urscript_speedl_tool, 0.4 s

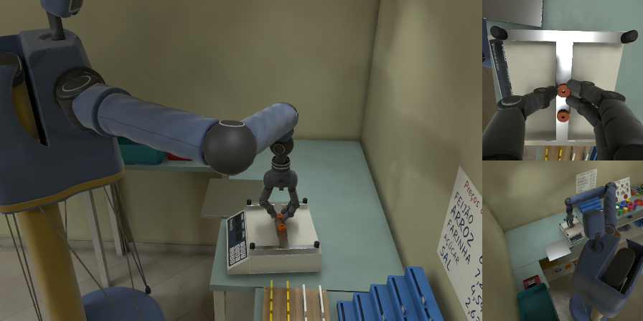R 123 918 1265, 1 100 0, 100 -1 -1, 13, tips 0 -20 176, 15 16 177, -15 17 177. Base. Camera 1048, 0 49 87, 100 1 0

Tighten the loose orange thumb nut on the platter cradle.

speedl(in_tool([-0.002, 0.000, -0.008, 0.01, 0.00, -0.85]), a=5)
rq_move(220)
set_thumb([0.000, -0.009, 0.002])
set_index([0.000, 0.008, -0.001])
set_middle([0.000, 0.010, 0.000])
set_base([0.000, 0.000, 0.000])
